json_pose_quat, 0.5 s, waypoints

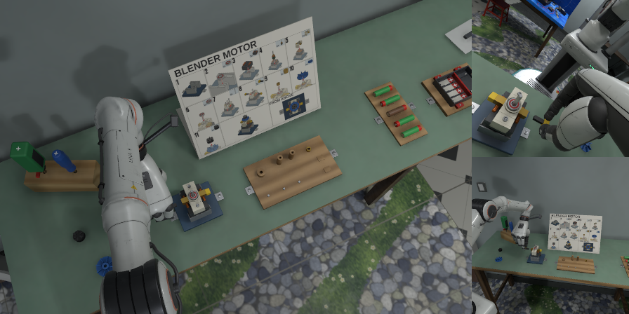R 626 32 908, -3 0 -100, -98 -18 3, 0, tips 22 52 176, 23 81 178, 9 64 89, -14 60 80, -31 60 72. Base. Camera 302 -98 1928, 39 -7 -92, -17 -99 0
{"arm": {"position": [0.626, 0.032, 0.908], "rotation": [0.010, 0.768, -0.640, -0.010], "gripper": 0.000, "thumb": [0.022, 0.052, 0.176], "index": [0.023, 0.081, 0.178], "middle": [0.009, 0.064, 0.089], "ring": [-0.014, 0.060, 0.080], "little": [-0.031, 0.060, 0.072]}, "base": [0.000, 0.000, 0.000]}

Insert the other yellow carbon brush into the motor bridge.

{"arm": {"position": [0.630, 0.024, 0.905], "rotation": [0.007, 0.768, -0.641, -0.006], "thumb": [0.022, 0.064, 0.172], "index": [0.024, 0.070, 0.174], "little": [-0.030, 0.059, 0.073]}, "base": [0.000, 0.001, 0.000]}
